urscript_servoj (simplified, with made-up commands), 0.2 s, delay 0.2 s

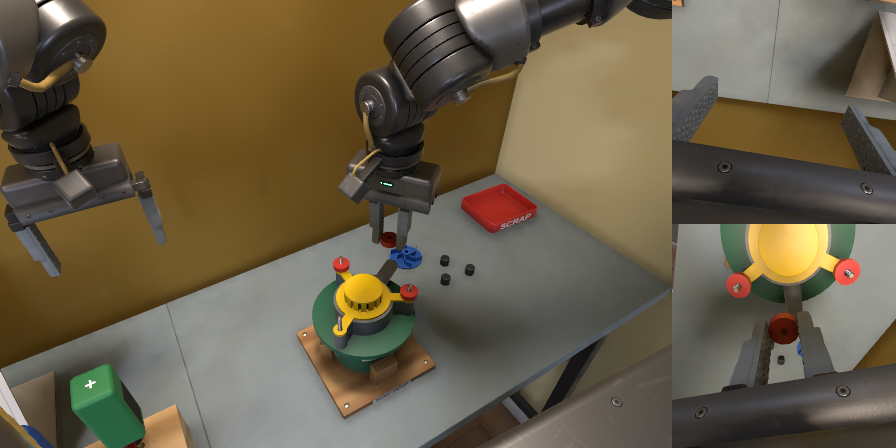R joints 135 0 -116 100 -56 40 -119, 461 -9 1020, 0 0 -100, 76 65 0, 25. L joints 143 29 -136 89 -77 44 136, 533 342 1087, 0 0 -100, 0 100 0, 110. Torso joints 624. Camera 70 231 1432, 71 -29 -65, -41 -91 -4
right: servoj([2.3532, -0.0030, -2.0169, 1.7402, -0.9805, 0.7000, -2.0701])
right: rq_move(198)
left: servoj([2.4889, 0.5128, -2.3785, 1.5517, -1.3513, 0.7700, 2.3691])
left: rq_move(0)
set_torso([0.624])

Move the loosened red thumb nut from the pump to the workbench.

right: servoj([2.2588, 0.1742, -2.0471, 1.7216, -1.1265, 0.6177, -1.4782])
right: rq_move(254)
left: servoj([2.4890, 0.5134, -2.3793, 1.5515, -1.3515, 0.7700, 2.3680])
